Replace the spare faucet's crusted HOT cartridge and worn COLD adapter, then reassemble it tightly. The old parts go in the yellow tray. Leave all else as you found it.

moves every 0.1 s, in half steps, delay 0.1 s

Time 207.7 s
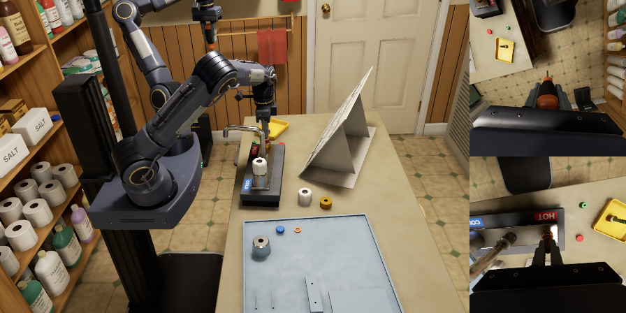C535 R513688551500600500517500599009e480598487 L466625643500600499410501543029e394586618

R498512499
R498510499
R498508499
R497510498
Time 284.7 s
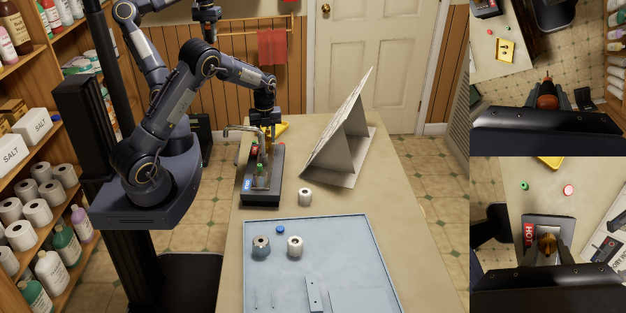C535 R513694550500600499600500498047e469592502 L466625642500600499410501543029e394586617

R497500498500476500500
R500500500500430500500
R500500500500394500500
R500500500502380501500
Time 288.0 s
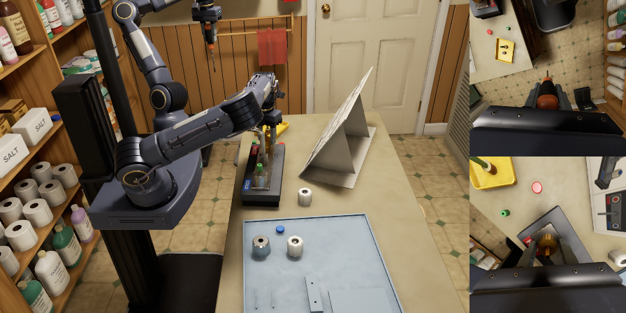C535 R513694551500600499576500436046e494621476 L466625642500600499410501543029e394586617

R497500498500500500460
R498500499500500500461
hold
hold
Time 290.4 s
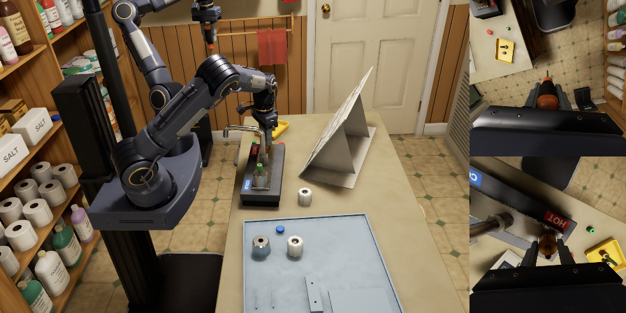C535 R512694550499600500483500599037e480599490 L466625642500600499410501543029e394586617

R503500502499620497500
R504500500501620498500
R504500500501622498500
R503500499499624497500
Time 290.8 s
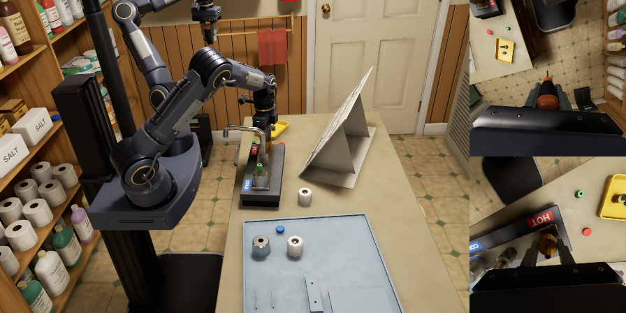C535 R513694551500600500564500577037e475595495 L466625642500600499410501543029e394586617

R503500499498620499500
R503500499500620500500
R501500498501600498500e483494525
R501500498501556498500
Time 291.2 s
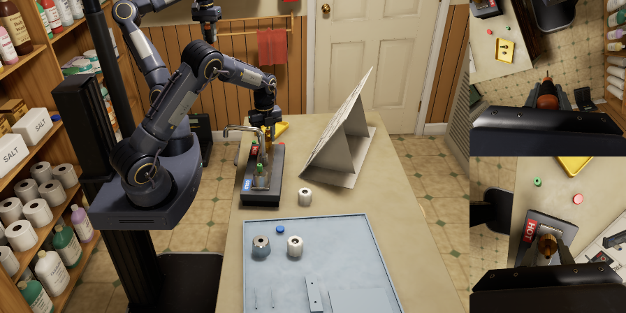C535 R513694551500600500600500507037e470593501 L466625642500600499410501543029e394586617

hold
R501500498498502499500
hold
hold
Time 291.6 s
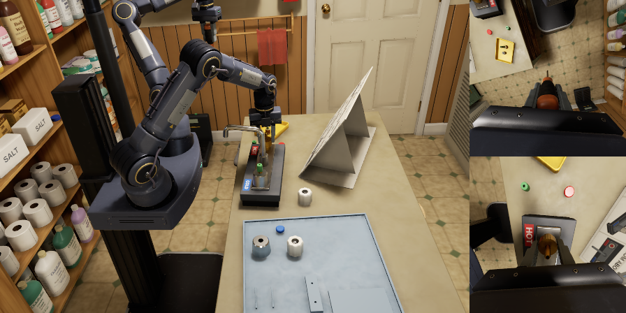C535 R513694551499600499600501499037e470593502 L466625642500600499410501543029e394586617

hold
R498498499500500500500
hold
hold
hold
R499498497500500500510
R499498497500500500509
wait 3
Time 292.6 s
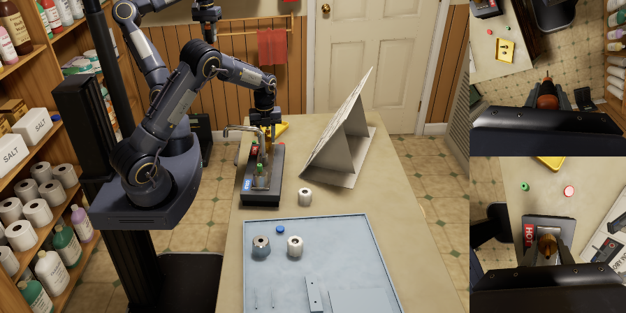C535 R513694551500600499600500498047e470593502 L466625642500600499410501543029e394586617

hold
R498500499501484498500
R498500499501442498500
R498500499501400498500
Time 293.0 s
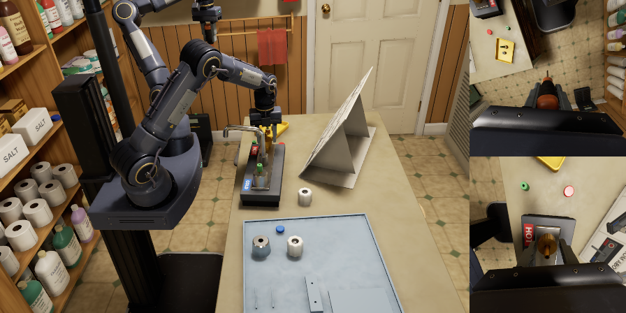C535 R513694551500600499600500507046e470593501 L466625642500600499410501543029e394586617

R499498497500382500500
R499498497500380500500
R498500499500378500500e530518467
R497500498500376500500
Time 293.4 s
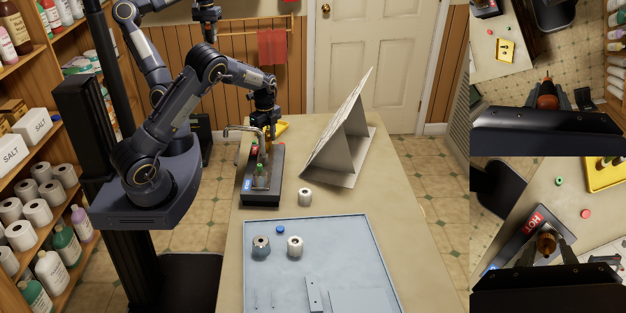C535 R513694551501600500563500578046e476596494 L466625642500600499410501543029e394586617

R497498498500378500500
R497498498500380500500
R497500498500380500500
R498500499500380500500
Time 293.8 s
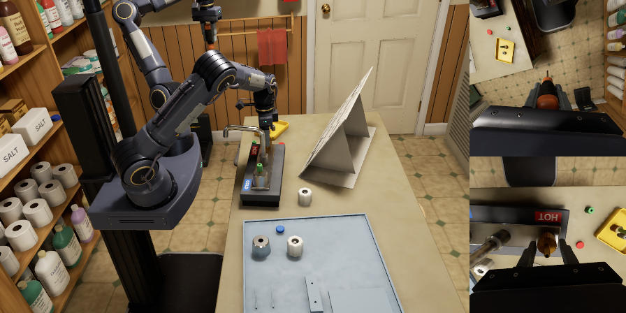C535 R513694551501600500482500598046e480599489 L466625642500600499410501543029e394586617

R498498499500380500500e526528476
R498498499500378500500
R498500499500376500500
R498498499500380500500
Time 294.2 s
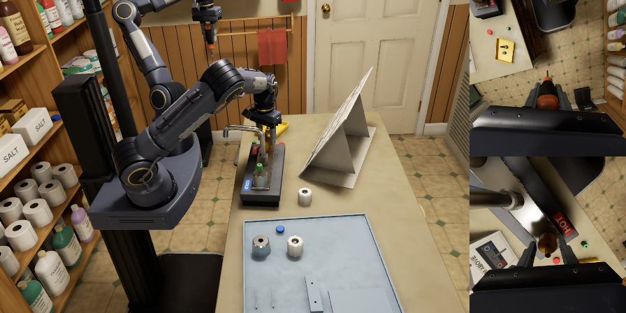C535 R513694551500600500414500550046e485605484 L466625642500600499410501543029e394586617

R497498498500380500500
R497498498500378500500e520530482
R498500496500378500500
R499500497500378500500
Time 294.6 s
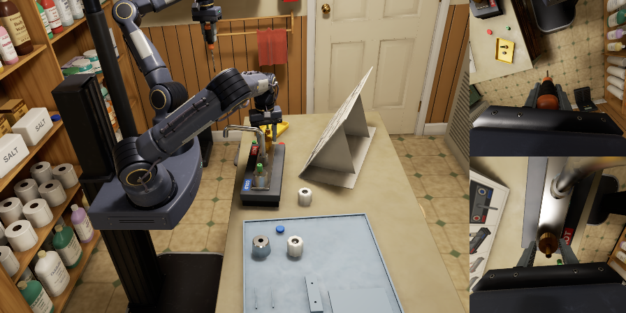C535 R513694551500600500405500468046e489610480 L466625642500600499410501543029e394586617

R498498499501378498500
R498498499501380498500
R498498499500378500500e515530490
R498500499500378500500
